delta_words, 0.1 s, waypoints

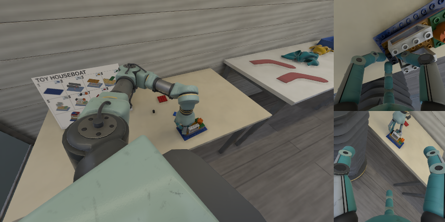R 394 299 22, -58 56 59, 73 2 69, 142, tips 0 -82 147, 71 41 147, -71 41 147. L 91 523 330, 4 100 1, 89 -4 45, 20, tips 0 24 145, 12 -9 143, -12 -9 143. Base. Camera 574, 0 75 66, 100 0 0

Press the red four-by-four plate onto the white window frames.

R right 0 tipaway 0 L up 31 away 1 open 12t500502501i510497503m490497503 B499501500
